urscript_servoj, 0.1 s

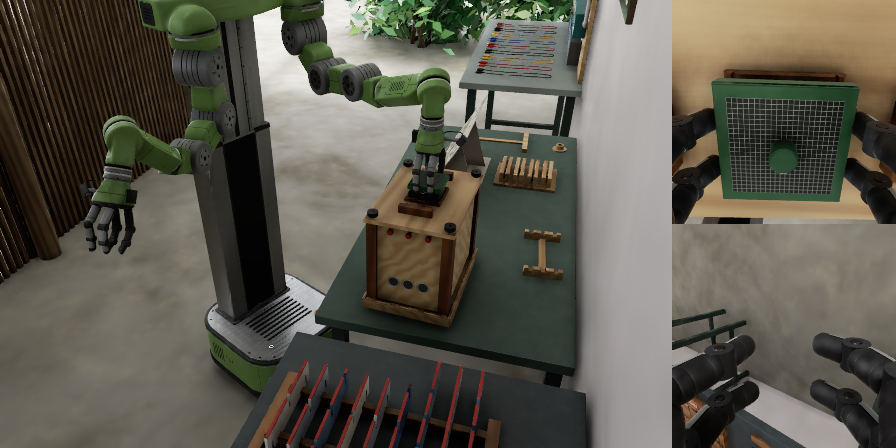R joints 62 -12 73 70 140 118 -40, 329 -666 351, 26 -51 -82, -39 72 -57, 37, tips 18 -26 147, 18 27 146, -18 26 147, -18 -26 146. L joints -12 54 33 23 127 140 -110, 677 69 341, 0 -1 -100, 36 -93 1, 85, tips 18 50 147, 18 -50 146, -18 -51 147, -18 50 146. Torso joints 735. Base. Camera 1483 -1069 1085, -60 59 -54, 72 70 -4
servoj([1.0839, -0.2038, 1.2660, 1.2245, 2.4432, 2.0641, -0.7025]) # right
rq_move(180) # right
set_thumb([0.018, -0.026, 0.147]) # right
set_index([0.018, 0.027, 0.146]) # right
set_middle([-0.018, 0.026, 0.147]) # right
set_ring([-0.018, -0.026, 0.146]) # right
servoj([-0.2070, 0.9431, 0.5680, 0.3928, 2.2148, 2.4362, -1.9248]) # left
rq_move(84) # left
set_thumb([0.018, 0.050, 0.147]) # left
set_index([0.018, -0.050, 0.146]) # left
set_middle([-0.018, -0.051, 0.147]) # left
set_ring([-0.018, 0.050, 0.146]) # left
set_torso([0.735])
set_base([0.000, 0.000, 0.0000])

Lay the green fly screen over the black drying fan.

set_thumb([0.019, -0.027, 0.146]) # right
set_index([0.018, 0.027, 0.147]) # right
servoj([-0.2090, 0.9133, 0.5722, 0.4127, 2.2220, 2.4262, -1.9157]) # left
rq_move(113) # left
set_thumb([0.018, 0.041, 0.147]) # left
set_index([0.018, -0.035, 0.147]) # left
set_middle([-0.018, -0.035, 0.147]) # left
set_ring([-0.018, 0.031, 0.146]) # left
set_base([0.000, 0.000, -0.0002])
